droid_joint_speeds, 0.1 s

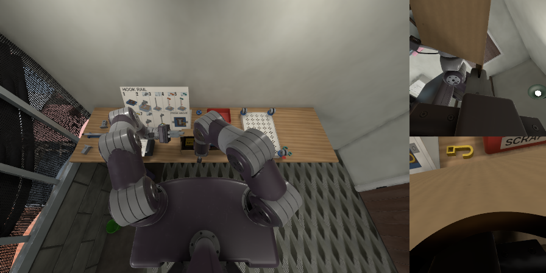R joints -39 52 50 74 42 -36 -5, 459 18 56, 63 1 -77, 1 -100 1, 0. L joints 23 75 25 64 -116 -102 147, 419 126 211, -9 -99 9, 68 0 73, 2. Torso joints 843. Base. Head 0 60. Camera 10 2 902, 50 0 -87, 0 -100 0

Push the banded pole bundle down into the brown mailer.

[0.08, 0.36, -0.17, -0.29, 0.09, 0.08, -0.14, 1.00, 0.00, 0.00, 0.00, 0.00, 0.00, 0.00, 0.00, 1.00, 0.000, 0.000, 0.000, 0.00, 0.00, 0.00]
